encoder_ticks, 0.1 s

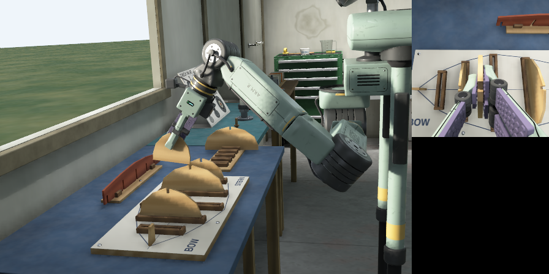R joints -92 86 50 116 89 97 -21, 638 261 204, 55 -1 -84, -1 -100 0, 5. Torso joints 618. Base. Camera 252 1395 477, 25 -94 -22, -97 -24 -6
999,3024,2617,3365,3056,3150,1810,5,618,0,0,2048

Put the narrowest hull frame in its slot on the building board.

972,2995,2636,3310,3084,3137,1906,0,618,0,0,2048
